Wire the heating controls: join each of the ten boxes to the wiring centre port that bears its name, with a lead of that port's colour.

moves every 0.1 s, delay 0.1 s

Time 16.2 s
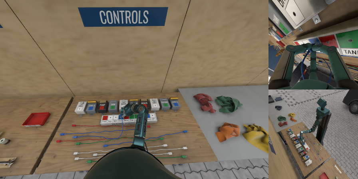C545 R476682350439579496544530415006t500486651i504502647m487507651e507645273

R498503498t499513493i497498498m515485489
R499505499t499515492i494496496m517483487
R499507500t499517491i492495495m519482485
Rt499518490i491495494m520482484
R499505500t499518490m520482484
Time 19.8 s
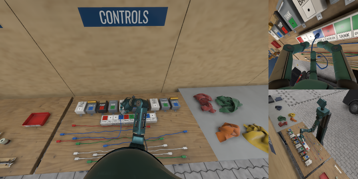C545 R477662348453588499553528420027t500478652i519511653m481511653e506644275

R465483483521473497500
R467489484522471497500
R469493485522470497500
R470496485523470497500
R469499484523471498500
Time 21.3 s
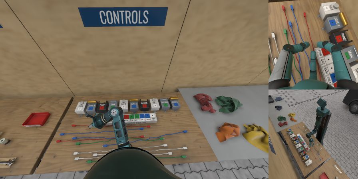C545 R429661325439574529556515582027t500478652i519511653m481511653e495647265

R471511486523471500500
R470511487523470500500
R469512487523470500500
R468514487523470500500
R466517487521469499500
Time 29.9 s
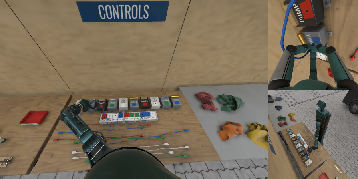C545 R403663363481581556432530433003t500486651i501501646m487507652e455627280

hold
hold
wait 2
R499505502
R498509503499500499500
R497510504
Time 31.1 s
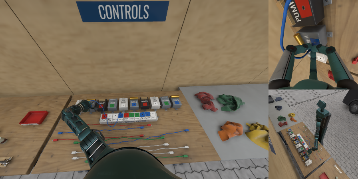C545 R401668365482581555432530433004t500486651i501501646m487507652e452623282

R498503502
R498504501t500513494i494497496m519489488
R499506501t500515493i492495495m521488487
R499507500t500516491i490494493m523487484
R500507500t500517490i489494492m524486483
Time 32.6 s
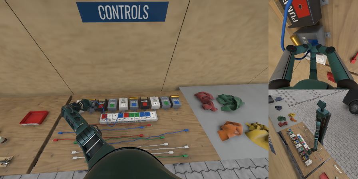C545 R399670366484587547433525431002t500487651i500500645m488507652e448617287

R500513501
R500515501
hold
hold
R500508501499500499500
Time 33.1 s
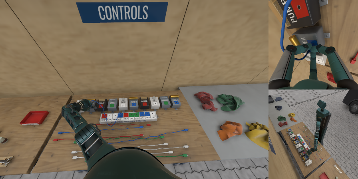C545 R399671367484587546433525430002t500487651i500500645m488507652e446615289

R500503500500500500500t500525484i481489483
R500501500t500518490i489493491m526485481
R500499500t500504498i505503502m509495494
R500498500t500493501i517510507m495503500
R500498500t500492502i520512508m493504501
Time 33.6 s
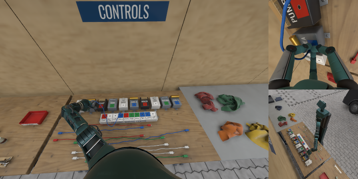C545 R400670365484587547433525430003t500486651i500500645m487507652e449618286

R500496500t500492502i516509506m493504501
R501494500i507504502
R501490498t500499500m499501500
R502485497t500501500
R502477494m501499500
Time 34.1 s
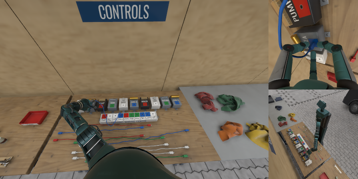C545 R400668365484587546433525430029t500477653i519511652m480511653e449618286

R503471493
R502467492
R505467491500501501500
R514476491500505505500
R526485491500510510500
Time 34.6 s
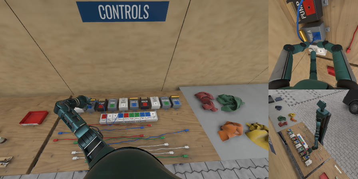C545 R401653362484587547432524431027t500478653i519511652m481511653e450621283

R534491492500516517500
R538492492500521524500
R538494492500524527500
R536496492500525528500
R534498492500525528500
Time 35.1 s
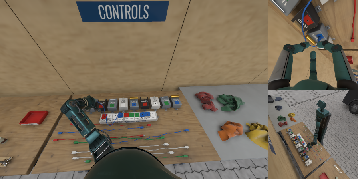C545 R417648358471579553411498454027t500478653i519511652m481511653e462632279

R533500493500525528500
R533501494500525528500
R533503494500526528500
R533504494499526528500
R532506495499526527500
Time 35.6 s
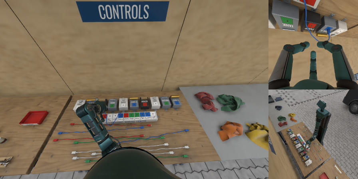C545 R434647354462562569412452494027t500478653i519511652m481511653e476641273

R531506496499526527500
R530507495499526526500
R530507494498527525500
R529507493498528524500
R528506492497530524500
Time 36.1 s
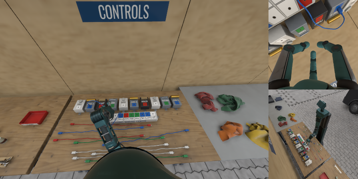C545 R450650352472548583449419529027t500478653i519511652m481511653e488646265

R528506491497530523500
R527505490497531522500
R528505490497531521500
R527504490497532520500
R528504490497533519500
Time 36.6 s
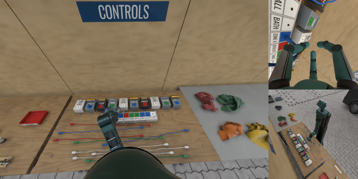C545 R465653348500546589506411546027t500478653i519511652m481511653e493648258

R528504490498534517500
R529504491498534516500
R528505491500534515500
R529505491502535514500
R529507491503535513500
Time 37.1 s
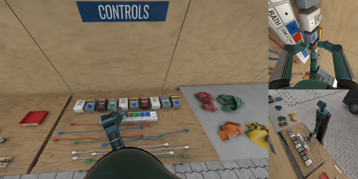C545 R481655343535554576556422530027t500478653i519511652m481511653e495649257

R529508493504535513500
R529509494506536512500
R529510494507536511500
R529511494507536510500
R529512494508535509500
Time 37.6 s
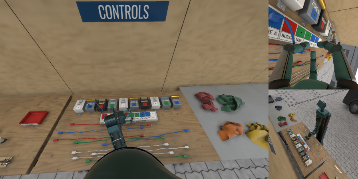C545 R496659338562560550576437482027t500478653i519511652m481511653e497649255

R529514494509535509500
R530516494509535509500
R532517494509535509500
R533519495509534508500
R533522494508528506500
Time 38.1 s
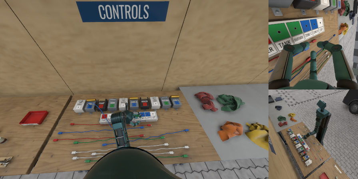C545 R512667334572567516556455431027t500478653i519511652m481511653e498649256

R530522494506519503500
R522517495503509501500
R513510497
hold
R501501500
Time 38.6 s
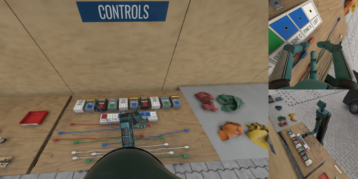C545 R525676332571571500535465413027t500478653i519511652m481511653e500649254

hold
hold
R504502497500494503500
R508504494499487505500
R511505491499484506500
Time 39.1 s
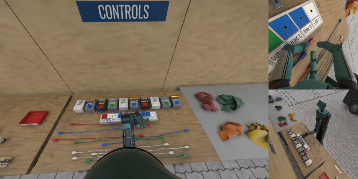C545 R526677331569572504541465416027t500478653i519511652m481511653e501649253

R511505492499483506500
R511505493499483506500
R510506494499485505500
R506510496500490503500
R502514499
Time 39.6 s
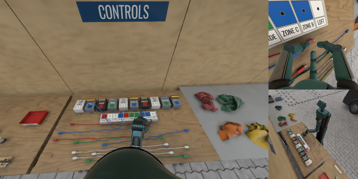C545 R531680328558579520566469431027t500478653i519511652m481511653e501650242

R500513500
R502507500
R509503500
R518501500
R524501500
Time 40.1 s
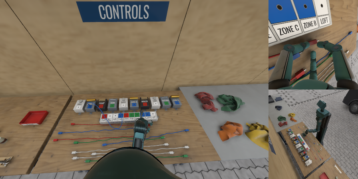C545 R534684328557579522567470432027t500479653i519511652m481511653e501650240

R525501500
R524501500t500499500
R524501500
R524501500
R524501500
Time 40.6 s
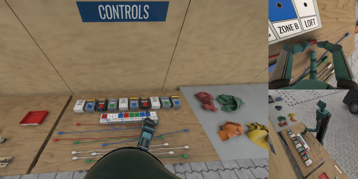C545 R546684328557579522567470432027t500479652i519511652m481511653e502650243

R524501500
R524501500
R524501500
R523501500
R524501500
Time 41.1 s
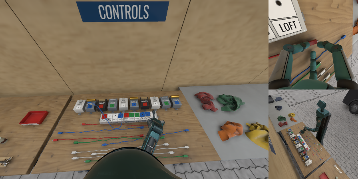C545 R557684328557579522567470432027t500479652i519511652m481511653e504650248

R524501500
R524501500
R524501500t500498501
R524501500
R522501500
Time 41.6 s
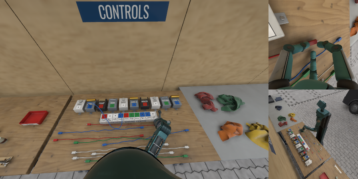C545 R569684328557579522567470432027t500479652i519511652m481511653e508649253

R515501500
R506500501
R499493501
R495486501499501499500
R491485503500507498500t500501500
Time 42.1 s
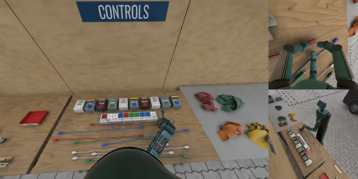C545 R574682328557579522567470432028t500477653i519511652m481511653e511649255

R488490506501513496500
R486494507501516494500
R487495508501516494500
R488495508501516494500
R489495508501515495500
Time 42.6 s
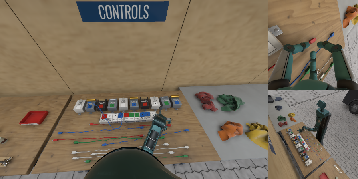C545 R568678331567574508547466419027t500479653i519511652m481511653e508649256

R492497505501510496500
hold
hold
hold
R508505499500501500500
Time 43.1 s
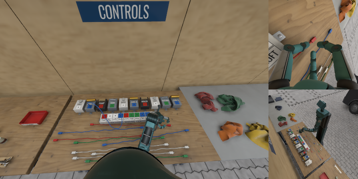C545 R566677332571571500536465413027t500479653i519511652m481511653e507649258

R516510499500502500500
R520513499500503501500
R519513500500503501500
R515514500
R511515499
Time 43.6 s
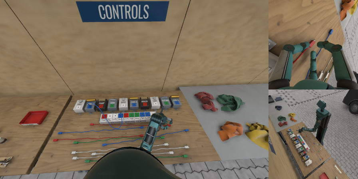C545 R573682332570571497532465412027t500479653i519511652m481511653e509648260

R507513499
R505510499t500503500i498499500m503498500
R503506500t500505500i496498500m505497500
R501506500499500500500t500504500m505497500
R500507500i496497500
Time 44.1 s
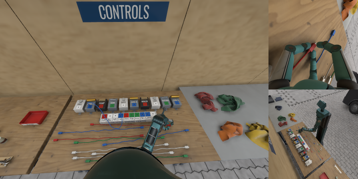C545 R577687332570571498532465412019t500484652i517510653m485509652e511648260

R500509499t500502499i495497497m505497497
Rt500507497i490494494m511494494
Rt500510495i486492491m515491491
R500504498
R500496498t500510496i494497497
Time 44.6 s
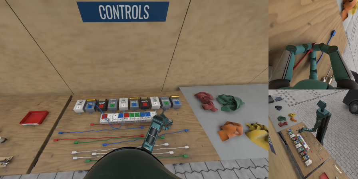C545 R577687332571570498532465412008t500486651i506504647m487508651e511648260

R498485498
R495471500t500509496i499500500m512493493
R493471501t500507497i503502503m510494495
R495484500i503502502
Rm510493495
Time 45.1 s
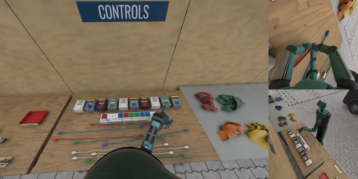C545 R575677332570571497532465412007t500486652i505503647m487508652e510648261

Ri500500499m510493494
Rt500505497i501500500m507495496
R496494501499497499500t500506497i499500500m508494495
R489484501498492498500m509494495
R480475502496485496500t500507497m509493495
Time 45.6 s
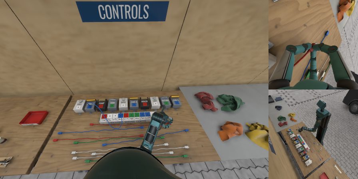C545 R573676332571570499534464413008t500485651i507504648m487508652e510648261

R475469502493478494500i499499499m509493495
R472468503492474493500t500509496i497498498m511492494
R472471503492473492500t500511495i494497497m514491492
R472475503492472492500t500512494i493496496m516489490
R472478503491472492500t500514493i492495495m519488488
